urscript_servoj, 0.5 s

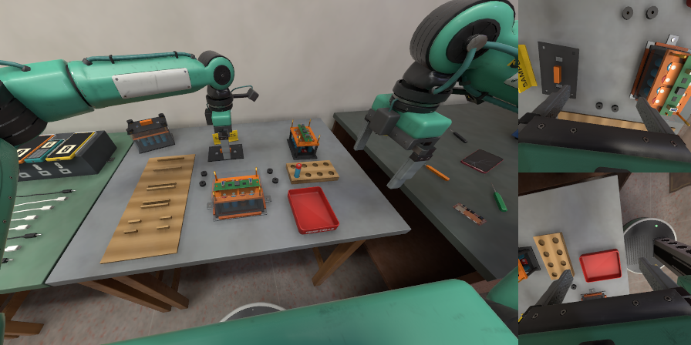R joints 123 68 -88 130 -59 106 -23, 372 -297 215, -1 0 -100, -100 0 1, 110. L joints 109 18 -99 87 108 -88 -23, 604 24 131, 1 1 -100, -100 0 -1, 110. Torso joints 522. Base. Head -8 45. Camera 135 -13 456, 70 -10 -71, -14 -99 0
servoj([2.1437, 1.1811, -1.5445, 2.2663, -1.0326, 1.8488, -0.4075]) # right
rq_move(0) # right
servoj([1.9064, 0.3189, -1.7291, 1.5164, 1.8793, -1.5427, -0.4018]) # left
rq_move(0) # left
set_torso([0.522])
set_base([0.000, 0.000, 0.0000])
set_head([-0.1442, 0.7793])

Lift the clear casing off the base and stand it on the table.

servoj([2.1419, 1.1816, -1.5457, 2.2672, -1.0353, 1.8474, -0.4081]) # right
servoj([1.9981, 0.3580, -1.6709, 1.8122, 1.9653, -1.5293, -0.1439]) # left
set_torso([0.523])
set_base([0.000, 0.000, 0.0004])
set_head([-0.1415, 0.7792])
